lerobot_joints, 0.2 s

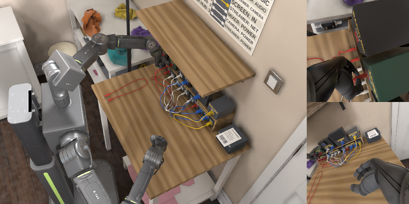R joints 37 67 -37 129 86 -51 81, 427 -125 186, -21 86 -47, 91 0 -41, 18, tips 12 24 105, 20 55 105, 5 54 106, -8 34 56, -18 33 50. L joints 83 57 -92 62 107 -55 129, 658 392 114, 67 -63 -40, 17 -38 91, 0, tips 13 -30 90, 15 -46 92, 6 -38 53, -8 -36 47, -18 -35 43. Torso joints 658. Base. Camera 185 -823 1395, 19 59 -78, 97 -25 4
{"right_j1.pos": 36.5, "right_j2.pos": 67.3, "right_j3.pos": -37.4, "right_j4.pos": 128.8, "right_j5.pos": 86.3, "right_j6.pos": -51.3, "right_j7.pos": 80.7, "right_grip.pos": 23, "right_thumb_x.pos": 12.4, "right_thumb_y.pos": 23.7, "right_thumb_z.pos": 104.7, "right_index_x.pos": 19.8, "right_index_y.pos": 54.6, "right_index_z.pos": 105.1, "right_middle_x.pos": 4.9, "right_middle_y.pos": 54.3, "right_middle_z.pos": 105.6, "right_ring_x.pos": -8.3, "right_ring_y.pos": 34.2, "right_ring_z.pos": 55.6, "right_little_x.pos": -17.6, "right_little_y.pos": 33.1, "right_little_z.pos": 50.1, "left_j1.pos": 83.0, "left_j2.pos": 57.2, "left_j3.pos": -91.9, "left_j4.pos": 62.0, "left_j5.pos": 107.1, "left_j6.pos": -55.1, "left_j7.pos": 129.0, "left_grip.pos": 0, "left_thumb_x.pos": 12.8, "left_thumb_y.pos": -29.5, "left_thumb_z.pos": 89.8, "left_index_x.pos": 15.4, "left_index_y.pos": -46.4, "left_index_z.pos": 92.2, "left_middle_x.pos": 5.8, "left_middle_y.pos": -37.7, "left_middle_z.pos": 53.0, "left_ring_x.pos": -8.2, "left_ring_y.pos": -36.1, "left_ring_z.pos": 46.8, "left_little_x.pos": -18.4, "left_little_y.pos": -35.3, "left_little_z.pos": 42.7, "t1.pos": 658.3, "forward.pos": 0.0, "left.pos": 0.0, "turn_left.pos": 0.0}

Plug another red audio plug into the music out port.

{"right_j1.pos": 36.6, "right_j2.pos": 67.1, "right_j3.pos": -37.5, "right_j4.pos": 128.5, "right_j5.pos": 86.3, "right_j6.pos": -51.5, "right_j7.pos": 80.6, "right_grip.pos": 22, "right_thumb_x.pos": 12.3, "right_thumb_y.pos": 23.8, "right_thumb_z.pos": 104.7, "right_index_x.pos": 19.8, "right_index_y.pos": 54.6, "right_index_z.pos": 105.1, "right_middle_x.pos": 4.9, "right_middle_y.pos": 53.7, "right_middle_z.pos": 105.7, "right_ring_x.pos": -8.3, "right_ring_y.pos": 34.2, "right_ring_z.pos": 55.6, "right_little_x.pos": -17.3, "right_little_y.pos": 33.2, "right_little_z.pos": 50.3, "left_j1.pos": 82.8, "left_j2.pos": 55.7, "left_j3.pos": -91.5, "left_j4.pos": 59.3, "left_j5.pos": 107.7, "left_j6.pos": -55.5, "left_j7.pos": 127.7, "left_grip.pos": 0, "left_thumb_x.pos": 18.5, "left_thumb_y.pos": -53.7, "left_thumb_z.pos": 72.2, "left_index_x.pos": 21.6, "left_index_y.pos": -22.9, "left_index_z.pos": 71.0, "left_middle_x.pos": 5.8, "left_middle_y.pos": -37.3, "left_middle_z.pos": 53.1, "left_ring_x.pos": -8.2, "left_ring_y.pos": -35.9, "left_ring_z.pos": 46.8, "left_little_x.pos": -18.0, "left_little_y.pos": -34.6, "left_little_z.pos": 42.9, "t1.pos": 658.4, "forward.pos": 0.0, "left.pos": 0.0, "turn_left.pos": 0.0}
